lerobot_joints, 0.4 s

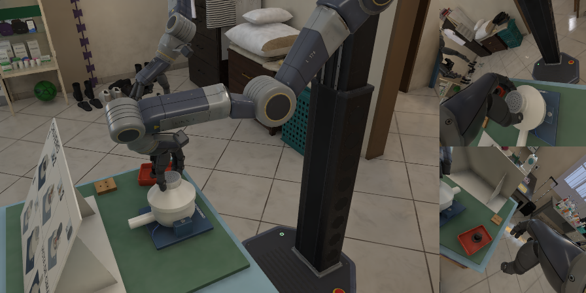R joints 58 89 -125 119 26 -53 92, 431 -210 215, 1 0 -100, 100 0 1, 68, tips 15 5 124, 24 88 126, 7 88 126, -10 40 66, -22 39 59. L joints -6 49 -5 39 33 -111 -124, 500 80 152, 0 0 -100, 74 67 0, 51, tips 14 -12 125, 24 -77 125, 7 -79 126, -10 -43 56, -22 -41 51. Torso joints 737. Base. Camera 716 772 666, -39 -76 -52, -88 47 -3
{"right_j1.pos": 58.0, "right_j2.pos": 89.4, "right_j3.pos": -125.1, "right_j4.pos": 119.0, "right_j5.pos": 26.0, "right_j6.pos": -52.6, "right_j7.pos": 91.9, "right_grip.pos": 71, "right_thumb_x.pos": 14.5, "right_thumb_y.pos": 5.2, "right_thumb_z.pos": 124.3, "right_index_x.pos": 24.1, "right_index_y.pos": 88.5, "right_index_z.pos": 125.7, "right_middle_x.pos": 6.6, "right_middle_y.pos": 88.0, "right_middle_z.pos": 125.5, "right_ring_x.pos": -9.8, "right_ring_y.pos": 40.0, "right_ring_z.pos": 65.9, "right_little_x.pos": -21.6, "right_little_y.pos": 39.4, "right_little_z.pos": 59.2, "left_j1.pos": -5.6, "left_j2.pos": 49.4, "left_j3.pos": -4.7, "left_j4.pos": 39.4, "left_j5.pos": 33.3, "left_j6.pos": -111.2, "left_j7.pos": -124.2, "left_grip.pos": 53, "left_thumb_x.pos": 13.8, "left_thumb_y.pos": -12.1, "left_thumb_z.pos": 124.5, "left_index_x.pos": 24.3, "left_index_y.pos": -77.1, "left_index_z.pos": 125.3, "left_middle_x.pos": 6.7, "left_middle_y.pos": -78.5, "left_middle_z.pos": 125.7, "left_ring_x.pos": -9.9, "left_ring_y.pos": -42.7, "left_ring_z.pos": 55.8, "left_little_x.pos": -21.7, "left_little_y.pos": -41.5, "left_little_z.pos": 50.9, "t1.pos": 737.2, "forward.pos": 0.0, "left.pos": 0.0, "turn_left.pos": 0.0}

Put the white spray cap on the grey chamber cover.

{"right_j1.pos": 58.0, "right_j2.pos": 89.4, "right_j3.pos": -125.1, "right_j4.pos": 119.1, "right_j5.pos": 25.9, "right_j6.pos": -52.7, "right_j7.pos": 91.9, "right_grip.pos": 72, "right_thumb_x.pos": 14.6, "right_thumb_y.pos": 5.7, "right_thumb_z.pos": 124.2, "right_index_x.pos": 24.0, "right_index_y.pos": 88.0, "right_index_z.pos": 125.7, "right_middle_x.pos": 6.5, "right_middle_y.pos": 87.8, "right_middle_z.pos": 125.5, "right_ring_x.pos": -9.9, "right_ring_y.pos": 40.7, "right_ring_z.pos": 65.1, "right_little_x.pos": -21.2, "right_little_y.pos": 39.3, "right_little_z.pos": 59.3, "left_j1.pos": -5.1, "left_j2.pos": 38.1, "left_j3.pos": 3.9, "left_j4.pos": 58.0, "left_j5.pos": 34.5, "left_j6.pos": -104.1, "left_j7.pos": -98.9, "left_grip.pos": 66, "left_thumb_x.pos": 14.9, "left_thumb_y.pos": -6.6, "left_thumb_z.pos": 124.5, "left_index_x.pos": 23.4, "left_index_y.pos": -85.5, "left_index_z.pos": 125.3, "left_middle_x.pos": 6.8, "left_middle_y.pos": -85.5, "left_middle_z.pos": 125.7, "left_ring_x.pos": -9.9, "left_ring_y.pos": -39.7, "left_ring_z.pos": 58.8, "left_little_x.pos": -20.7, "left_little_y.pos": -39.5, "left_little_z.pos": 53.9, "t1.pos": 737.1, "forward.pos": 0.0, "left.pos": 0.1, "turn_left.pos": 0.0}
